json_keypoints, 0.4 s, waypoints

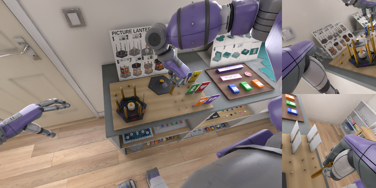R 362 -289 1010, -2 -1 -100, -76 -64 2, 3, tips 16 36 124, 23 54 125, 6 54 126, -10 42 56. L 366 207 993, 11 -45 -88, -67 62 -40, 96, tips 15 12 123, 21 -106 124, 4 -106 125, -13 -107 122. Base. Head -21 55. Camera 100 -25 1400, 54 -20 -82, -35 -94 0
{"right": {"points": [363.7, -287.6, 1129.6, 370.4, -281.6, 1009.4, 353.2, -296.2, 1009.8], "thumb": [16.4, 36.4, 124.3], "index": [23.3, 54.2, 125.3], "middle": [6.1, 53.6, 125.7], "ring": [-10.5, 42.4, 56.0]}, "left": {"points": [352.4, 261.1, 1099.4, 327.0, 242.7, 969.8, 405.3, 171.0, 1016.7], "thumb": [15.0, 12.0, 123.1], "index": [21.1, -105.7, 124.2], "middle": [4.0, -106.2, 125.3], "ring": [-12.5, -106.9, 121.5]}, "base": [0.0, 0.0, 0.000], "head": [-0.359, 0.956]}

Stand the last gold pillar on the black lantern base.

{"right": {"points": [378.5, -204.4, 1170.4, 378.6, -199.5, 1050.0, 375.5, -219.2, 1050.9], "thumb": [15.6, 53.1, 118.4], "index": [21.4, 45.4, 121.7], "middle": [5.5, 44.8, 121.6], "ring": [-10.5, 42.2, 56.0]}, "left": {"points": [352.2, 261.1, 1099.5, 326.9, 242.6, 969.9, 405.1, 170.9, 1016.9]}}
